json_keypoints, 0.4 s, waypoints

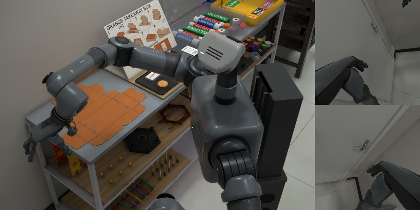R 607 43 1130, 0 0 -100, 100 0 0, 96, tips 17 -13 122, 29 106 123, 6 107 125, -18 107 121. L 409 449 1115, 0 0 -100, -100 0 0, 96, tips 17 13 122, 29 -106 123, 6 -107 125, -18 -107 121. Base. Camera 342 881 2002, -7 -76 -65, -99 11 -2
{"right": {"points": [606.9, 43.0, 1250.3, 548.6, 42.9, 1130.5, 664.6, 43.0, 1130.1], "thumb": [16.8, -12.7, 121.9], "index": [29.1, 106.0, 123.5], "middle": [5.6, 107.0, 124.6], "ring": [-18.0, 106.8, 121.1]}, "left": {"points": [409.8, 449.4, 1235.4, 351.4, 449.4, 1115.6, 467.4, 449.4, 1115.3], "thumb": [16.9, 12.6, 122.0], "index": [29.1, -106.0, 123.5], "middle": [5.6, -106.9, 124.6], "ring": [-18.0, -107.0, 121.0]}, "base": [0.0, 0.0, 0.000]}

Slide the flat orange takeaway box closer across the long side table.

{"right": {"points": [604.9, 41.9, 1251.4, 546.8, 41.9, 1131.4, 662.8, 41.9, 1131.4]}, "left": {"points": [408.6, 448.8, 1236.2, 350.6, 448.7, 1116.2, 466.6, 448.7, 1116.2]}, "base": [-0.5, 0.0, -0.101]}
